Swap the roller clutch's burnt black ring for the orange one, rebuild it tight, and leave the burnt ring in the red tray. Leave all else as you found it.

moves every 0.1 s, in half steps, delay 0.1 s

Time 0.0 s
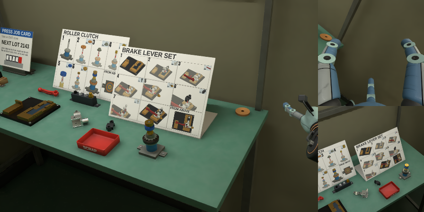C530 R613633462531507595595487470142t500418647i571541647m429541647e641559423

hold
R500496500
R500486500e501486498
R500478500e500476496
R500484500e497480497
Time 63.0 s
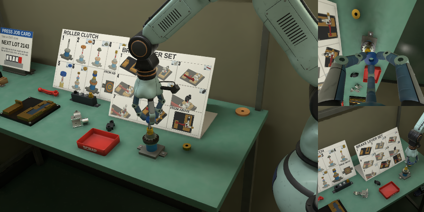C530 R487642473500600500423500436027t500480647i519512646m481511646e553529448

R547510409500484500500
R545518413498484499500
R542532418498482499500
R531552437498482499500m512490493
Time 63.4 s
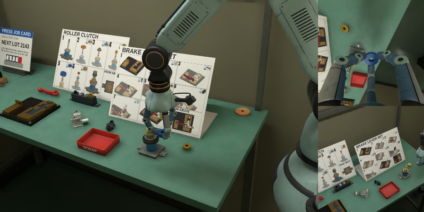C530 R496644454499600501432500427027t500480647i519512646m482511646e559523440

R520578461498484499500
R509592480498488499500
R504594491500490500500
R501580498500492500500
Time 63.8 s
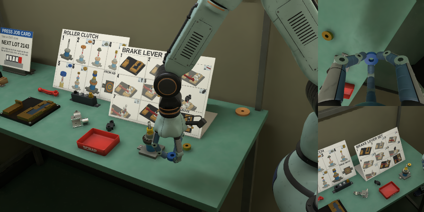C530 R501663444500600500442500419027t500480647i519512646m481511646e549529438

R500556500499494502500
R500536500
R502524501
R500518500
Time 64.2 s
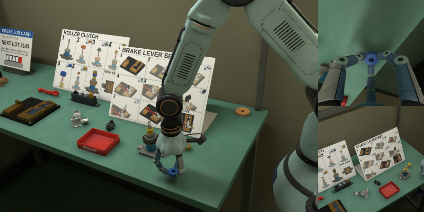C530 R501674444500600500445500417027t500480647i519512646m481511646e543534439

R500516500
R500512500
hold
hold
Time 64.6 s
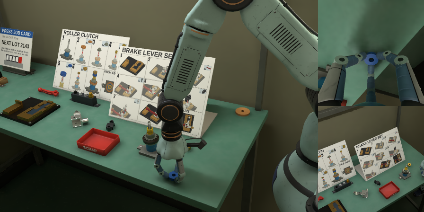C530 R502677444499600500445500417027t500480646i519512646m481511646e541536440

R500500500
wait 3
Rt500507497i493495497m507494496
R500502500t500501500i499499500m501499500
Rt500498500i502501500m499501500
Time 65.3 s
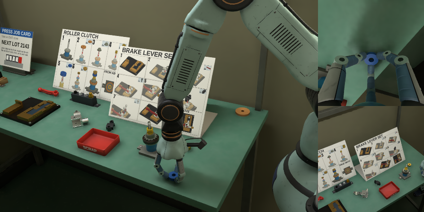C530 R502677444499600500445500417028t500479647i519512646m481511646e541536440

Rt500496500i503502500m497502500
Rt500496500i503501500
R500502500i502501500
Rt500497501
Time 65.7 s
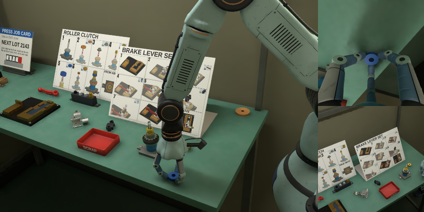C530 R501677444499600500445500417033t500477646i522514646m478513646e541536440

Ri502501500m499500500
Rt500497501
R500500500t500496501
R500490500
R500470500i498499500
R500446500
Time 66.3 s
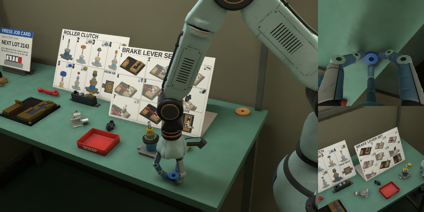C530 R501674444499600500445500417038t500473647i524515646m477513646e543534439

R500422500i499499500
R499406502
R498400504
R492404516501504498500
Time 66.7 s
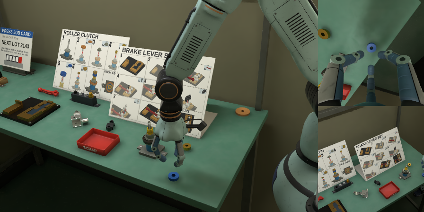C530 R501657444499600500445499417037t500473647i522514646m477513646e552527438

R480418537501510498500
R470442559498516499500
R459470578498520499500
R455492587501524498500
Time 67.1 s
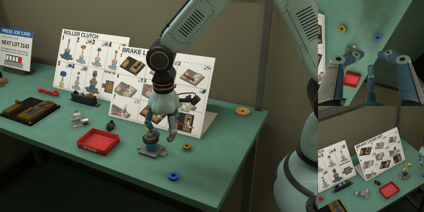C530 R497642454499600499437499422037t500473647i522514646m477513646e561521439

R453500591503524499500
R455502587502524501500
R461508574502520501500
R471524557502516501500
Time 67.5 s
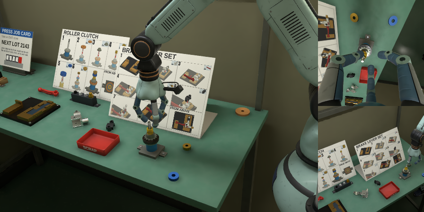C530 R487641473500600500424500435037t500473647i522514646m477513646e554527447

R484550530
R493564510
R500558500
R501540498
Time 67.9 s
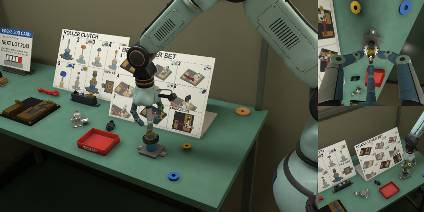C530 R484652479500600500421500438037t500473647i522514646m477513646e547534452

R500520500
R500504500
hold
hold
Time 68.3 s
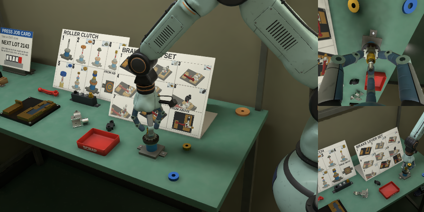C530 R484656479500600500421500438037t500473647i522514646m477513646e545537453

Rt500506499i497498500m504498500
hold
Rt500506500i497498501
Rt500505500i497498501m504498500
Rt500505500i497498500m504498500
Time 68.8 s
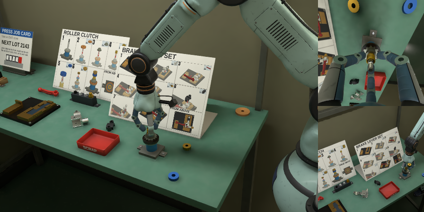C530 R484656479500600500421500438029t500478646i520512646m480511646e545536453

Rt500505500i496497500m504498500
Rt500505500i495497500m504497500
Rt500505500m504497500
Rt500500499i495497500m499500500
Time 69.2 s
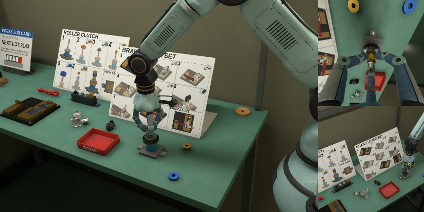C530 R484656479500600500421500438020t500484647i516509647m484509647e545536453

Rt500504498i496497498m504497498
Rt500508496i491494495m510494495
Rt500510496i491494494m512494494
R500492500t500509496i491495495m510495495
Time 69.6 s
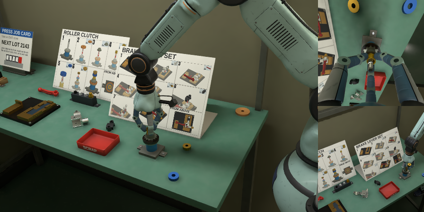C530 R484656479500600500421500438017t500484647i514508647m485509647e545536453

R500472500
R500452500m509494495
R500440500
R506442496
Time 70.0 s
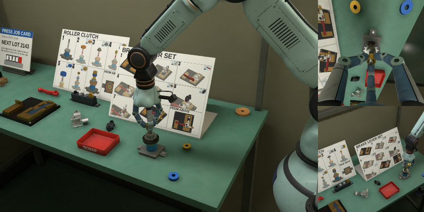C530 R484650479499600501421500438016t500485647i514509647m485509646e547534452

R522458486
R539476472498498499500
R562496456498494499500
R577514448500492500500i491494495m510494495
